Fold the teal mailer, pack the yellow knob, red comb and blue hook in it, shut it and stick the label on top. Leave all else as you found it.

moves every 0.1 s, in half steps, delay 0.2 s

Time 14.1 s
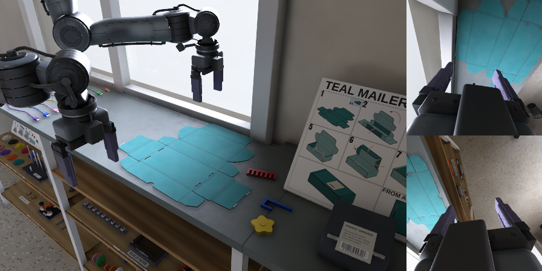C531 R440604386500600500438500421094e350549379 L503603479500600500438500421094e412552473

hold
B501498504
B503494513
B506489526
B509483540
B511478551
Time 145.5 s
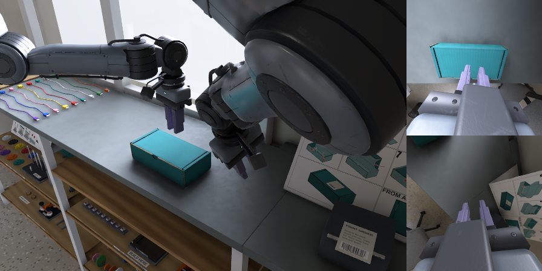C531 R524608388531589534576455548025e521512293 L480613443500600500567500426020e393554424

R563498415511484481500
R561498414511486483500
R561500414511486483500 L502500500
R561500416511486483500
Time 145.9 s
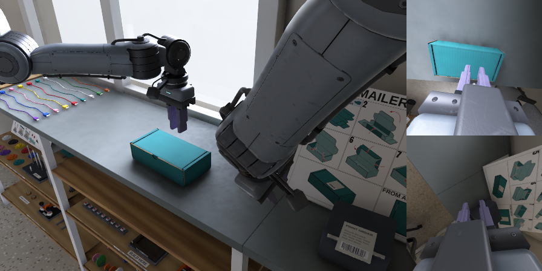C531 R536608368538581545563442552025e525494287 L481613443501600500573500431020e394553423

R561500414511486483500
R559500414511484483500
R554500422511486485500
R547500429509488487500
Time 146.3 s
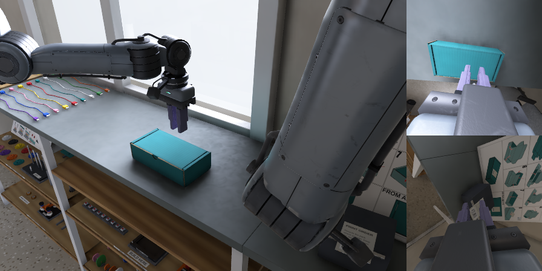C531 R550608349542572556549431553025e526487286 L482613443501600500573500431020e395553423

R538500445507490488500
R527500460505494490500
R514500479
hold
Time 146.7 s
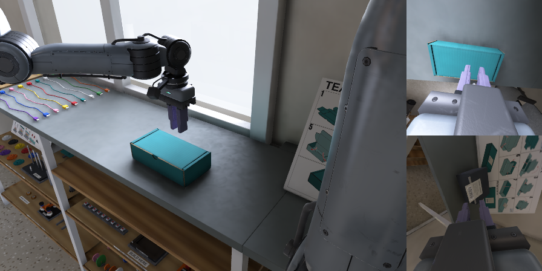C531 R560607334543563565536423552025e524489284 L482613443501600500573500431020e395553423

R502500500500500500500
hold
hold
R499518512513500493500
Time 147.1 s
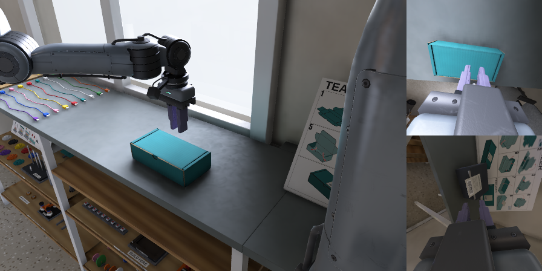C531 R562607331543562566534421551025e523490284 L482613443501600500573500431020e395553423

R498536522523500486500
R492544525527500484500
R498540526527500482500
R502540528527500482500
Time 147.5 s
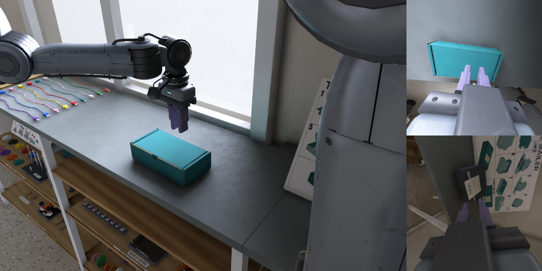C531 R562610332545556570531417547025e518500282 L482612443501600500573500431020e395553423

R502538530525500484500
R506526531517500489500
R514514529508502495500
R522506526502502496500
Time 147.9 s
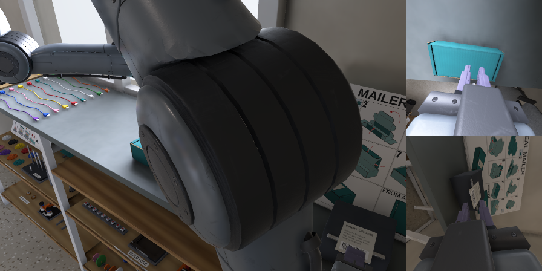C531 R562620339551531580517405526025e502526288 L481613443501600500573500431020e395553423

R518506523502500498500
R509504515
hold
hold
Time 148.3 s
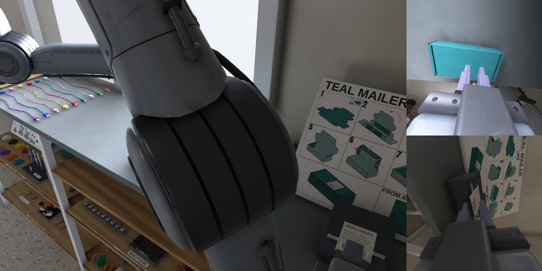C531 R565622345552526581514403522025e500534294 L482613443501600500573500431020e395553423

R500500498500500500494
hold
hold
hold
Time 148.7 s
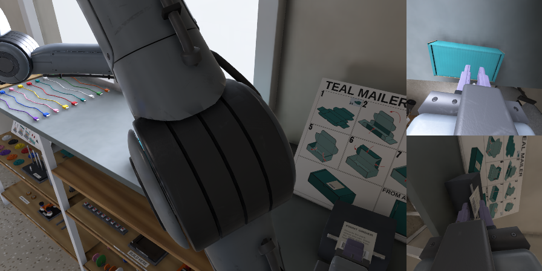C531 R566622346552526581514403521025e500534295 L482613443501600500573500431020e395553423

R500500500500500500494
hold
R500500500500500500496
hold
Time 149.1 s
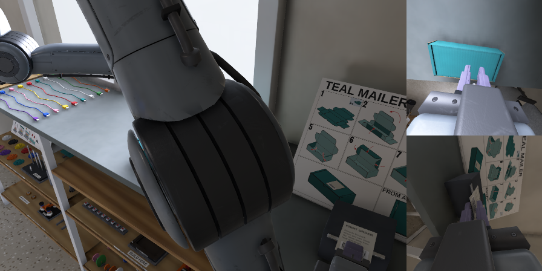C531 R566622346552526581514403521013e500534295 L481613443501600500573500431020e395553423

R500500500500500500497
hold
R500500500500500500497
hold
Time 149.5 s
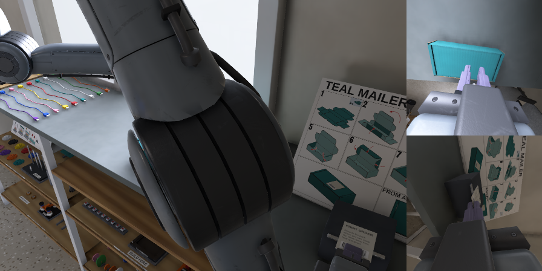C531 R566622346552526581514403521002e500534295 L482613443501600500573500431020e395553423

hold
hold
R498490498502500498500
R494474494506502496500
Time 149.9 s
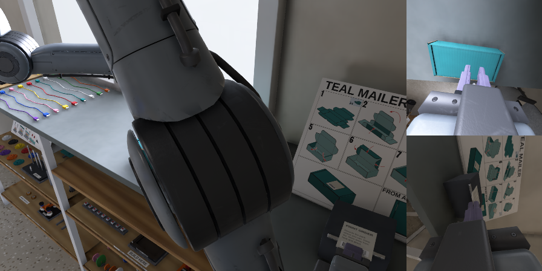C531 R566622346552525582514403521000e500534295 L482613443501600500573500431020e395553423

R491454489510502495500
R486446493513500493500
R464458519511502493500
R438476547506506494500
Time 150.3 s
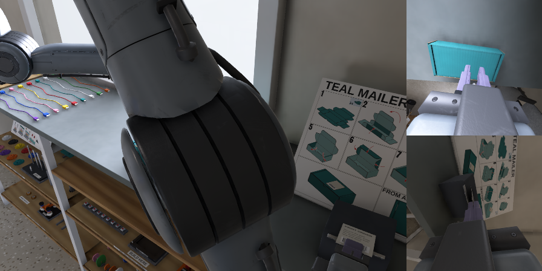C531 R565618345553521582512402517000e499532292 L481613443501600500573500431020e395553423

R425490564504508496500e501494492
R425498568502506498500e496506504
R424500570502506498500e487514507
R424500570502506498500
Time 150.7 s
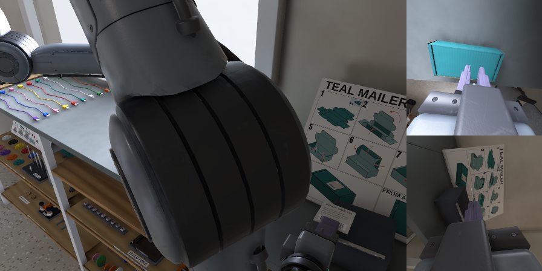C531 R553610353557513581508401511000e499528288 L481613443501600500573500431020e395553423

R424502570502506500500
R426502571502506500500
R424502572502506498500
R424504572
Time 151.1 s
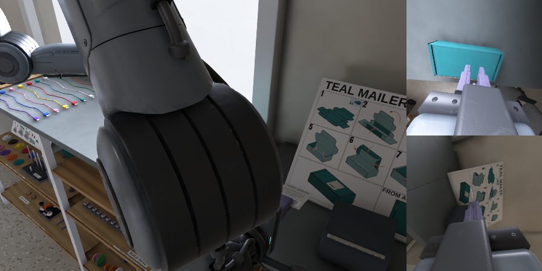C531 R537610369561512578507401509000e495532290 L481613443501600500573500431020e395553423

R426506573500502500500
R430508575
R428510577498502502500
R428512577e462536547
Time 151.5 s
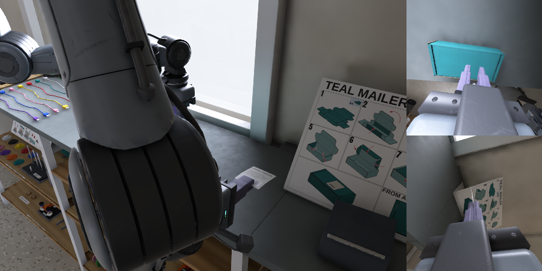C531 R520611385564511576507401508000e487541295 L482613443501600500573500431020e395553423

R428512575
R430510575
R428512577498498502500
R430512577
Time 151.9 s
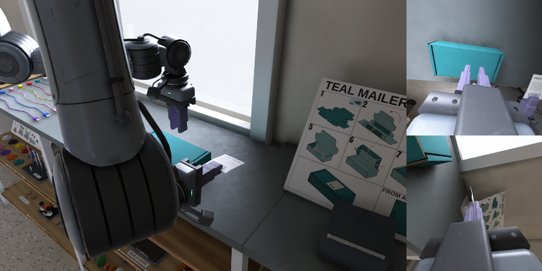C531 R505613402565512575508401509000e478549306 L482613443501600500573500431020e395553423

R432512573498500502500
R432512571498500502500
R435512565498500504500
R439514560496500504500
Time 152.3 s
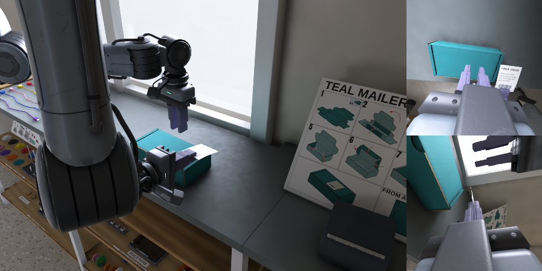C531 R491615417564513575508401510000e466555319 L482613443501600500573500431020e395553423

R448512550
R459508539498500502500
R478506520
R494502506
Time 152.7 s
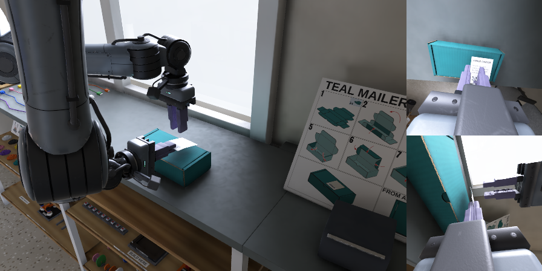C531 R476618432564516575510401512000e455557332 L481613443501600500573500431020e395553423

hold
hold
hold
hold
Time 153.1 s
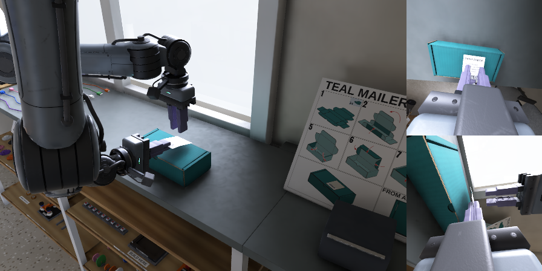C531 R474619435564517575511401513000e452557334 L482613443501600500573500431020e395553423

Le492502501
hold
hold
Le494502502
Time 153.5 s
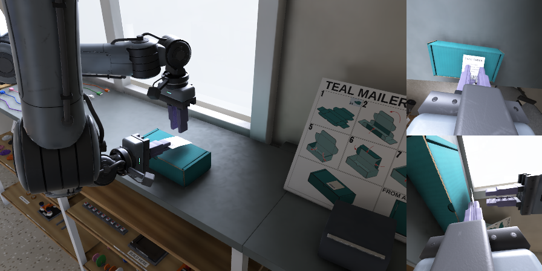C531 R474619435564517575511401513000e452557334 L482613443501600500572500431020e394553424

R500504500 L500508500498498500500
R500512500 L500532504498496502500
R500518500 L502552506500494502500e506496504
R502516500 L502554506500494500500
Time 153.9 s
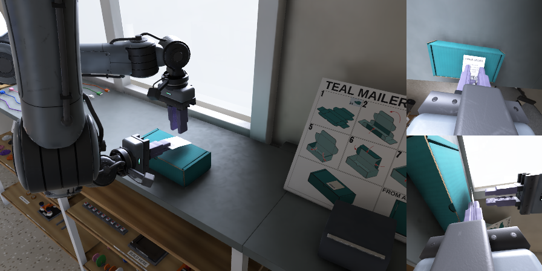C531 R473620435564517575511401513000e452557335 L481614443500600500573499432020e393554424

R500512502 L498548506500494500500
L500534500
L498522498
L496518500
